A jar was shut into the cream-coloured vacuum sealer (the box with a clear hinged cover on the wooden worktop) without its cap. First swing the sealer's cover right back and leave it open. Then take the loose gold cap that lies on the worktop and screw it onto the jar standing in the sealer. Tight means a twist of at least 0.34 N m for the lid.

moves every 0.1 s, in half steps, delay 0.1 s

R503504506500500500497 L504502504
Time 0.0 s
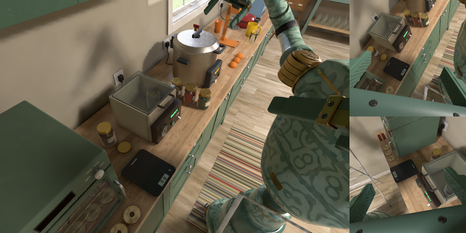C547 R541566427436558451435492576110e627588461 L543548290487560579589542483110e576572216

R497514503503500500500
R490530502506498503495
R482552499510496504500
R474570498514496502494
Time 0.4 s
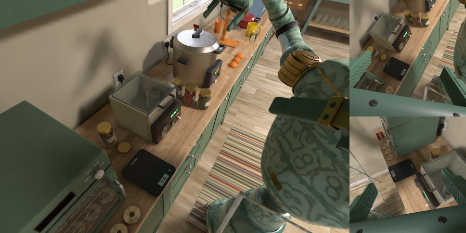C547 R539570427435559452434489575102e628589461 L543548290487560579589542483110e576572215

R469582495519496504500
R466590493520494505494e486508503 Le512510484
R466594493520494505500e486506506
R464594494520496505494e482502505 Le511512485
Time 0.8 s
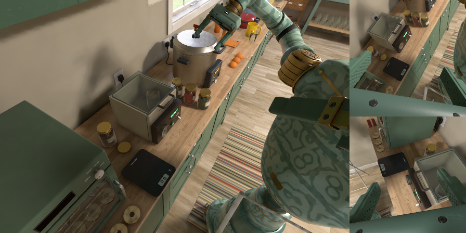C547 R531587424435563458432477570090e629592460 L543548290487560579589542483110e576572215

R464594494520496505500e475496506
R464592494520494505494e471492508 Le511510485
R464596494520494505500e468492511
R464594494520494505495e458488513 Le516504482
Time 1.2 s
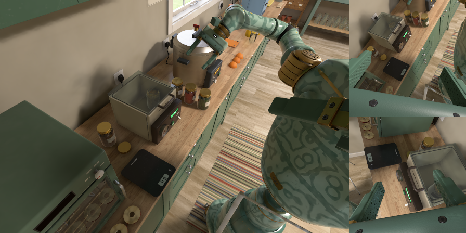C547 R523607422434566465431465563078e628593461 L543548290487560579589542483110e576573216

R464594494520494505500e448488514 Le518502481
R464594494520496505494e440488515
R464592494520496505500e433490514 Le511510485
R467588494520494505497e428494512
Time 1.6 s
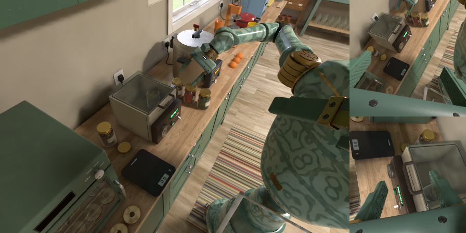C547 R515625420433568471430455555067e622591462 L543548290487560579589542483110e576572215

R470574497517494505500e430496508 Le511508485
R477566498514496502500
R480550501511498502500 L503500506
R487540502509498503500
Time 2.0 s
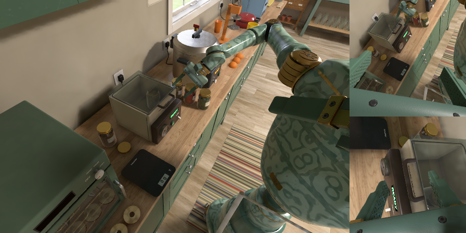C547 R508642417431569478430445546064e611591464 L543548290487560579589542483110e576572216

R492524503
R499512504503500500497
R502504507501500499497
R503502506500500500500
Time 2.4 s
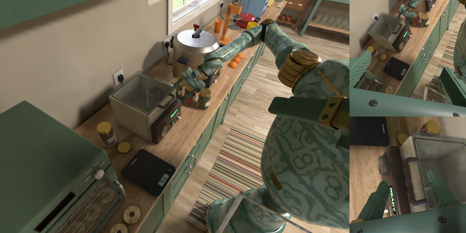C547 R506646417431569480430443543061e607591464 L543548290487560579589542483110e576572216

hold
hold
R500502506
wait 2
R503504508
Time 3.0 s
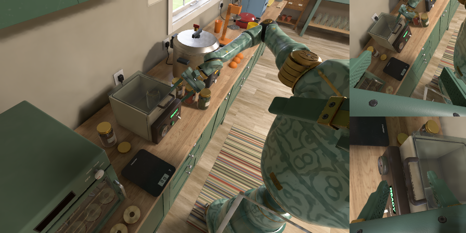C547 R506646417431569480431443544061e607591464 L543548290487560579589542483110e576572216

R502504510
hold
hold
R502506507500500500491
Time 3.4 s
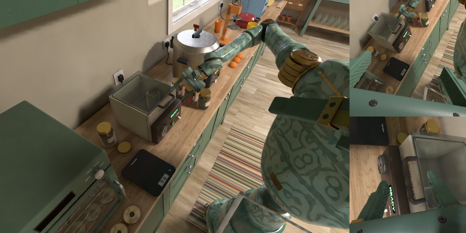C547 R506646418430569480431443544061e607591464 L543548290487560579589542483110e576572216

R496518513
R489532517500500500484
R481544520
R475552523500500500493
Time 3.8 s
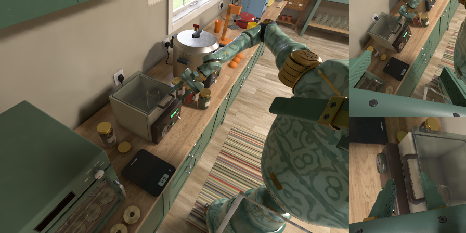C547 R505650419430569481431443544036e605591464 L543548290487560579589542483110e576572216

R471552517
R471544508
R475532504
R480524501
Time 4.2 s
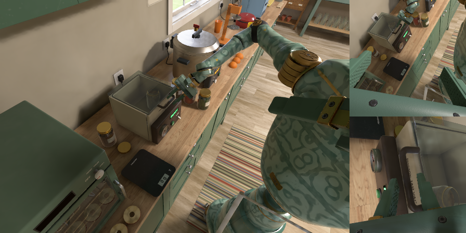C547 R498660421430569481431443544029e596592464 L543548290487560579589542483110e576572216

R490514502
R499504504500500500497
hold
R502502504500500500480
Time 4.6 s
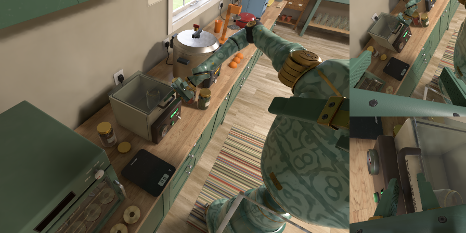C547 R495663421430569481431443544029e592592463 L543548290487560579589542483110e576572216

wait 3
R500502506500500500496
hold
hold
R497480506501500501500
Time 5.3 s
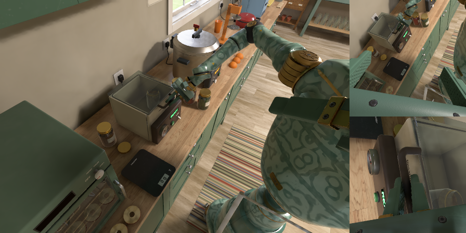C547 R496663421430569481431442544012e592592463 L543548290487560579589542483110e576572216

R496456507503502503500
R490428510507502507500
R484408515509502511500
R474398519509502511500
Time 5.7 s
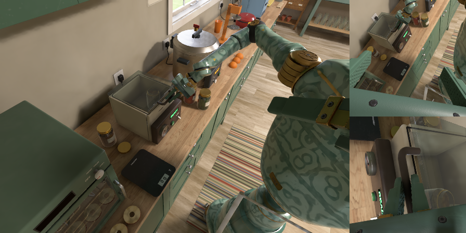C547 R495655421429569484432441543012e595591463 L543548290487560579589542483110e576572216

R465394525509502511500e491502497
R456396530510504512500
R449400537510504512500
R442406542512504511500
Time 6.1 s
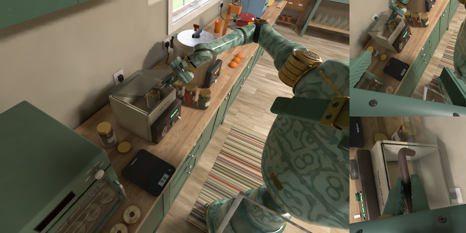C547 R491634425425566490437434541012e598591464 L544548290487560579589542483110e576572216

R435410546512504511500
R429418549512506511500
R425424553512506508500
R420432556512506508500
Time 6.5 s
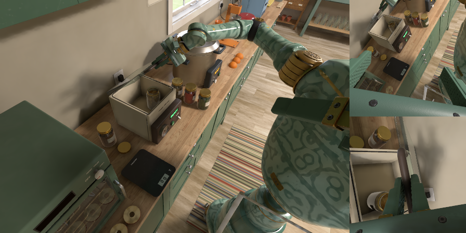C547 R481616431421562497442428538012e591589463 L544548289487560579589542483110e576572216

R416438558512506508500
R414446559512506508500
R411452562513506507500
R410460564513506507500
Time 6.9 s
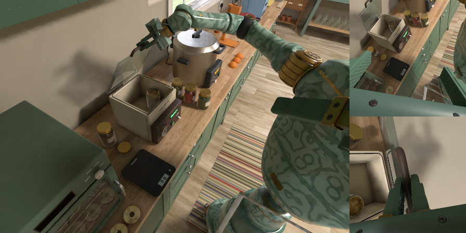C547 R463599442418557506448422534012e578585459 L544548290487560579589542483110e576572216

R411468562513508507500e415468450
R414476559513508507500
R417482559510506507500
R425490553509504505500
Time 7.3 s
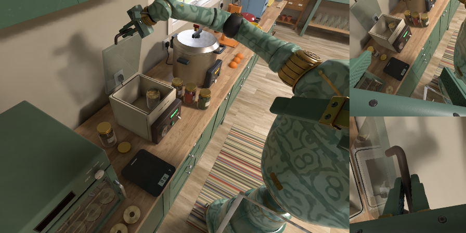C547 R445592455417554515452418531012e561580450 L543548290487560579589542483110e576572216

R438494546509504505504
R453496535507504504500
R467498527507504504500
R481498518
